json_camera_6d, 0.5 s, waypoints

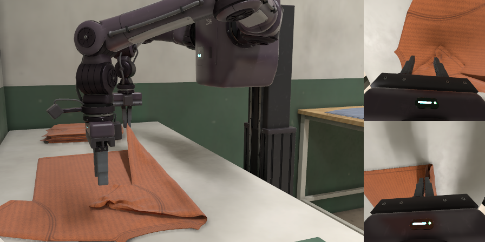R -208 13 1327, 0 99 16, 94 -6 34, 4. L -174 116 753, 0 99 17, -35 -15 93, 50. Base. Camera 341, 0 -99 -16
{"right": {"position": [-0.208, 0.013, 1.327], "rotation": [-0.342, -0.150, 0.928, 0.940, -0.059, 0.337], "gripper": 0.004}, "left": {"position": [-0.174, 0.116, 0.753], "rotation": [-0.938, 0.061, -0.340, -0.345, -0.154, 0.926], "gripper": 0.050}, "base": [0.000, 0.000, 0.000]}

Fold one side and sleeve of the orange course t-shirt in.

{"right": {"position": [-0.192, 0.005, 1.333], "rotation": [-0.340, -0.153, 0.928, 0.941, -0.062, 0.334], "gripper": 0.006}, "left": {"position": [-0.174, 0.116, 0.753], "rotation": [-0.938, 0.061, -0.340, -0.345, -0.154, 0.926], "gripper": 0.050}, "base": [0.000, 0.000, 0.000]}
